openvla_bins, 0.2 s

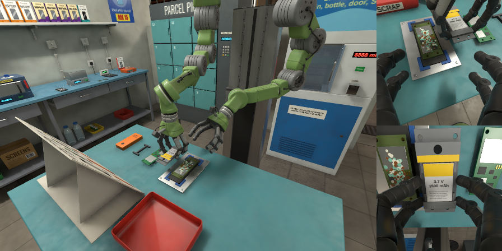R -61 108 728, 5 88 47, -81 -24 53, 47, tips 18 -31 146, 18 31 146, -18 31 146, -18 -31 146. L 56 70 744, -65 75 -12, -57 -37 73, 99, tips 18 58 147, 18 -57 146, -18 -57 146, -18 57 146. Base. Camera 1357, -5 -88 -48

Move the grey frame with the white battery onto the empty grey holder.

98 119 148 127 128 128 64 128 128 128 128 128 128 128 128 128 128 128 128 128 128 128 128 128 128 168 128 125 128 128 134 128 128 134 128 128 122 128 128 128 128
